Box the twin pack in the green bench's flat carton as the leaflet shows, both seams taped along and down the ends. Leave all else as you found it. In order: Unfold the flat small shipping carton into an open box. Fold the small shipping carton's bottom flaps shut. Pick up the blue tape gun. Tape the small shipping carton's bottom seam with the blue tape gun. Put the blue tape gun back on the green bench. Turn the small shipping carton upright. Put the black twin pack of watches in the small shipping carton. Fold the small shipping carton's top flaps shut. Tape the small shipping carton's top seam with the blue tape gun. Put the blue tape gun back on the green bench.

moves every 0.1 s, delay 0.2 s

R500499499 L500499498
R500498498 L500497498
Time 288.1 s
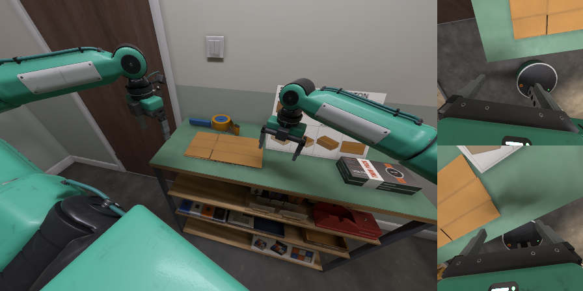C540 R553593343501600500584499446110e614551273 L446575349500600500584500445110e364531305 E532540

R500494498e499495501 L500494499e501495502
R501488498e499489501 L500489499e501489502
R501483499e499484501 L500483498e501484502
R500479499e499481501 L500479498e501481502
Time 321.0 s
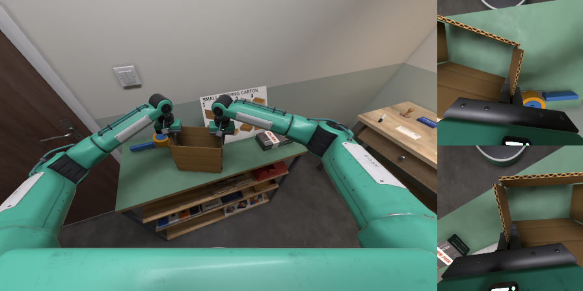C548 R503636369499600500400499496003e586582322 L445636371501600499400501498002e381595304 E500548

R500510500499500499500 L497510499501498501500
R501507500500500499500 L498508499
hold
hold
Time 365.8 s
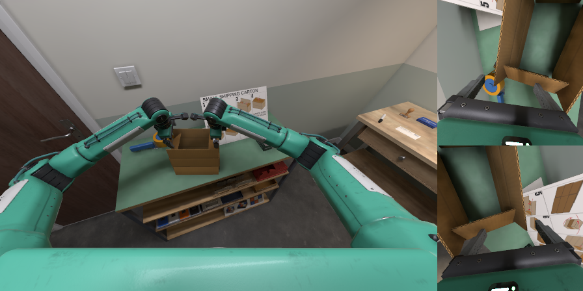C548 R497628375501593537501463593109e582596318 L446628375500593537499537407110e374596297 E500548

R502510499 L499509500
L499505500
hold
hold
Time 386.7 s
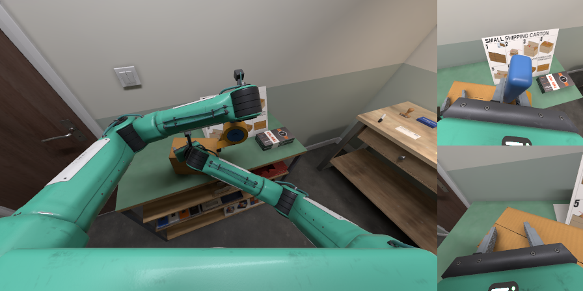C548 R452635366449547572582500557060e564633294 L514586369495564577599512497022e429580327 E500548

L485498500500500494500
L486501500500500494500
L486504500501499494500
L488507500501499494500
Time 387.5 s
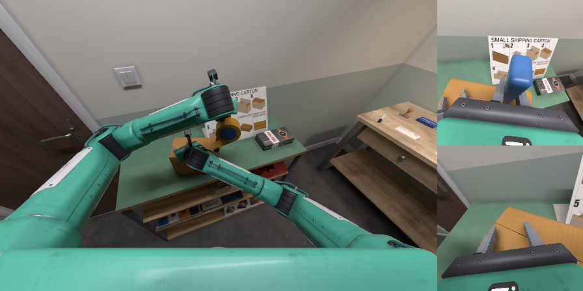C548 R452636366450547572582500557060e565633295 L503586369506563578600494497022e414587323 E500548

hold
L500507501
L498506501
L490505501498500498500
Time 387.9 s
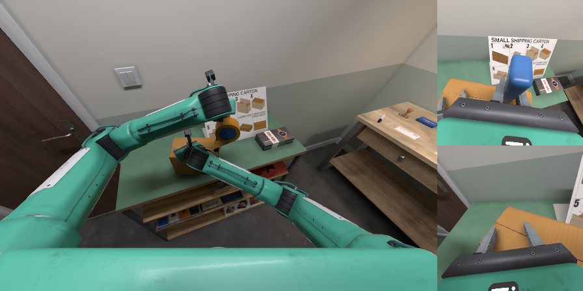C548 R452636367449547572582500557060e564633295 L503586370507562578600493496022e413587324 E500548

R501511499 L480505500498500497500
R500507499 L473505500499500496500
R502502496497501498490 L470505501499500496500
R512494482499502499500 L469505502499500497500e468505485
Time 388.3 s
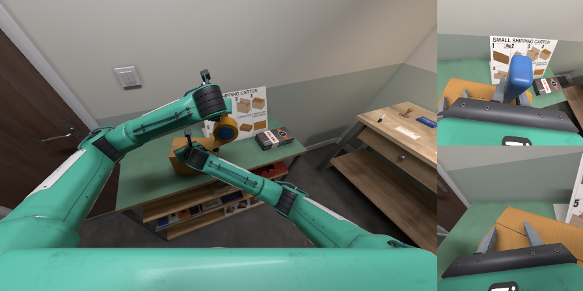C548 R452636366449547572582500557060e564633295 L499586369509563577599490496022e408588322 E500548

R525487465501503501500 L469505501499499497500e468504484
R533487456e531512480 L470505499500499497500e469504482
R537493455501501501500e536510479 L471505499500500497500
R540498459501499500500 L469506500499500497500
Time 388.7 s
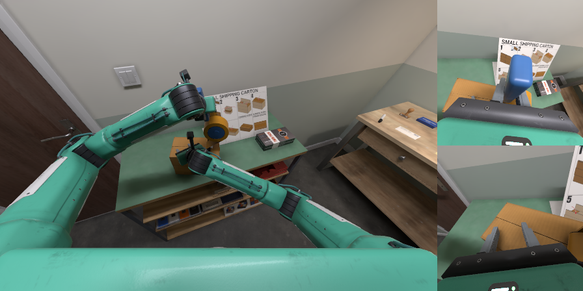C548 R458633358452548573583500555050e570635290 L487586369514562577598482496022e396590315 E500548

R543501466499496499500 L468506501499500497500
R548502479498491497500 L466506501499500497500
R552503491497487497500e571470498 L466506501499500497500
R554503499496485496500 L466506501500500497500
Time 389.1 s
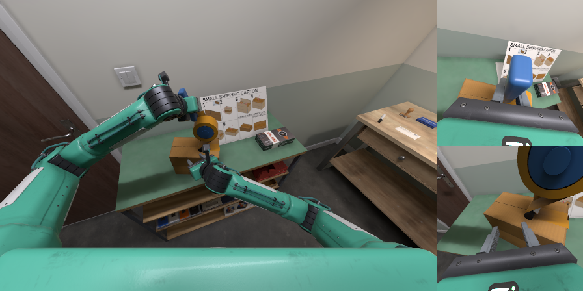C548 R475632342450547572582500557050e587638282 L474586370519561577597475496022e382592306 E500548

R553504503496483496500 L465506501500499497500e471497472
R546504506496482495500 L464506500499499498500e470495471
R536505509496481495500 L465506500499500498500e473494471
R521507515496481495500 L465506500500500498500
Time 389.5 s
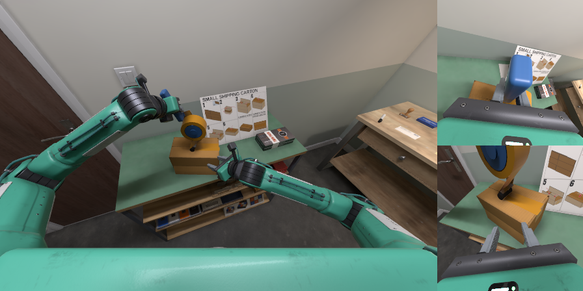C548 R496634340439554558568499573050e617623280 L459587371524560577594466496022e368592294 E500548

R510508519497481495500 L464506501500500498500
R504508520498481495500 L464506501499500497500
R502508520498481495500 L464506500499500497500
R502509519498482495500 L464506500500500498500
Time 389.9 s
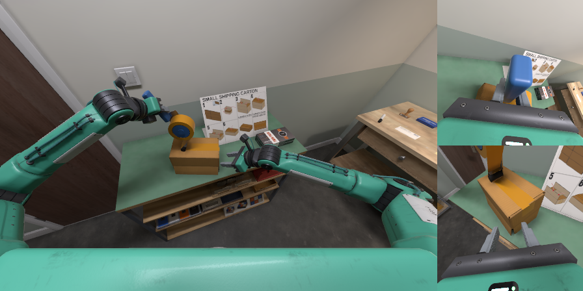C548 R507638346430561537546499589050e630603286 L445588371529558576592460496022e357589281 E500548

R502509518498482495500 L464506500500500498500
R502508516499483496500 L465509500499500494500
R501506515499485496500 L464512500499500489500
R497505513499490497500 L461514500499500485500e484480464
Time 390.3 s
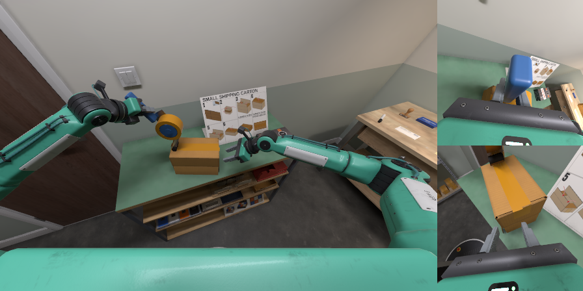C548 R508642355428568516521499598050e626594296 L431589371534556576588453496022e348585267 E500548

R492503511499494498500 L459514500499500484500
R490503509 L462517499499500484500
R489501509 L468519500500500483500
R494501505 L472521500500499482500e499506486
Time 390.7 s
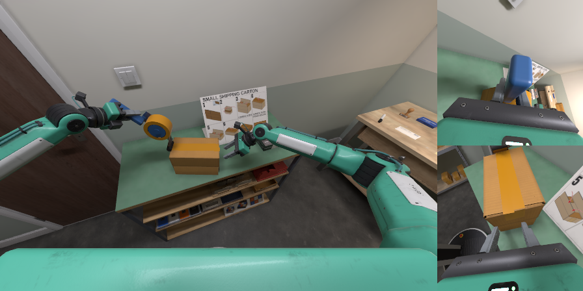C548 R507644361429571503504500600050e619595301 L415594372546548575575434497022e341576251 E500548

L473522500500499482500e502520487
L475524499500499481500e507536490
L475526499500499481500e512548491
L479529499500499481500e517555493
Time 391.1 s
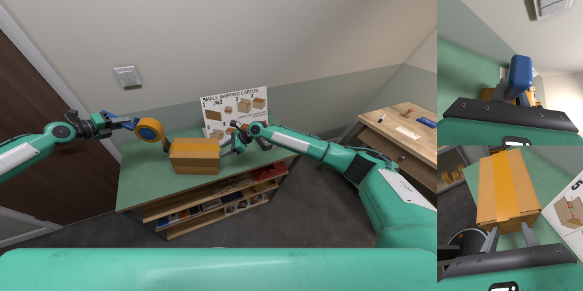C548 R504645364430571503504500600050e616596304 L400605373558534574553415498022e341581242 E500548

L484531499500499481500e522557496
L490528499500499483500e524552498
L494521499500500487500e523544500
L498511498500500492500
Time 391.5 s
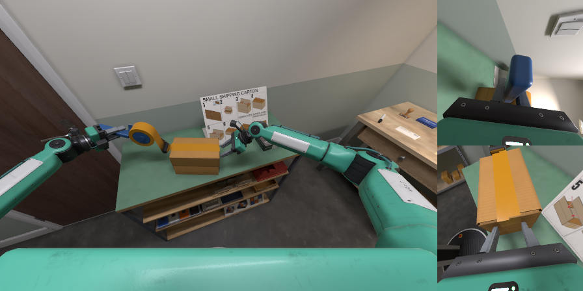C548 R504645364430571503504500600050e616596304 L392619373564518574528404499022e349603239 E500548

hold
hold
hold
L501498499
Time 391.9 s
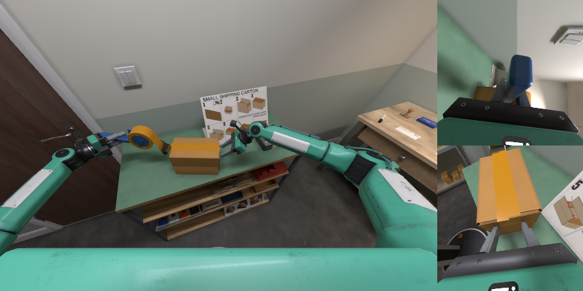C548 R504645364430571503504500600050e616596303 L390623373565512575520402499022e352609238 E500548

L501498499500500498500
hold
R502499498
hold
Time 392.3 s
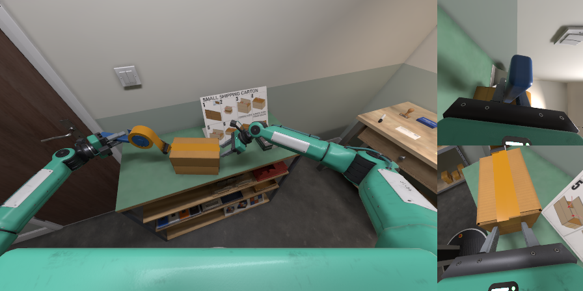C548 R504645364430571503504500600050e616596304 L390624373566512575519402499022e352609238 E500548

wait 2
R501499499 L502498499
L504497499
L506497499
L507497498
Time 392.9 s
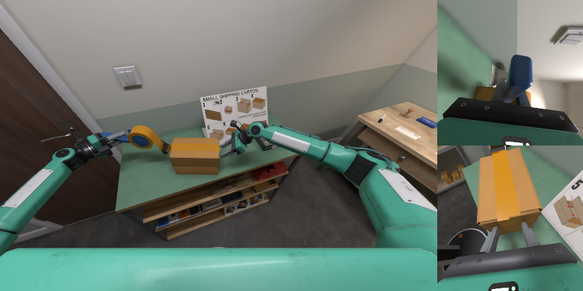C548 R504645364430571503504500600050e616596303 L390624373565512575519402499022e352609238 E500548

L508497498
L508498498
L507498499
L507498499500500498500
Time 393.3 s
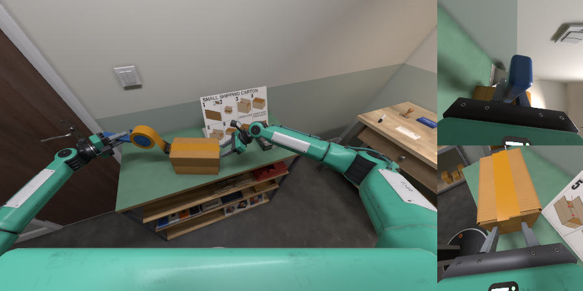C548 R504645364430571503504500600050e616596303 L393623373565512575519402499022e352610238 E500548

L507497498
L507497498
L507497498
L509497498
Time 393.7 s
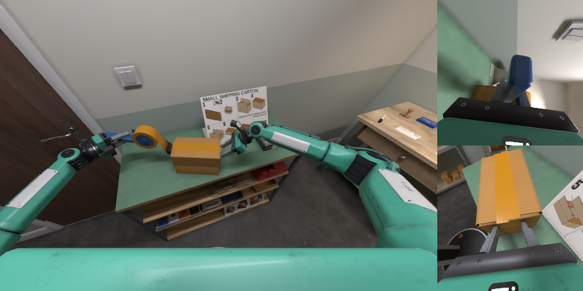C548 R504645364430571503504500600050e616596303 L395623373565512575519402499022e353610238 E500548

R500499499 L500498499
hold
L499498499
hold
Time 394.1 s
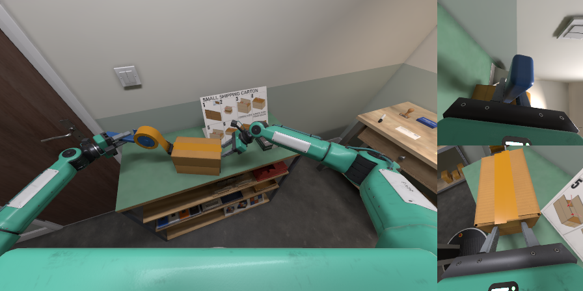C548 R505645364430571503504500600050e616596303 L396623373565513575520402499022e352610238 E500548

hold
hold
L504497498
L507498498
L507504499
